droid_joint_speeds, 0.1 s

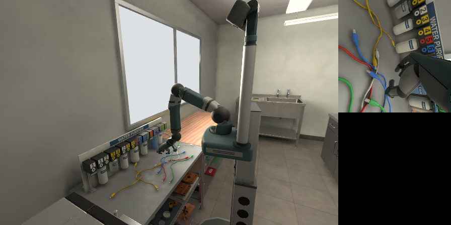R joints 13 59 124 -46 -38, 511 -116 89, 12 -41 -90, 96 28 0, 16, tips 17 25 106, 17 69 107, 6 44 74. Torso joints 794. Base. Camera -1 1002 768, 36 -90 -25, -93 -37 -4

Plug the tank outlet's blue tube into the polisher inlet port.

[-0.02, 0.17, -0.10, -0.08, -0.04, 0.87, 0.004, 0.014, 0.000, 0.005, -0.020, 0.000, 0.000, 0.000, 0.000, -0.001, 0.000, 0.000, 0.00]
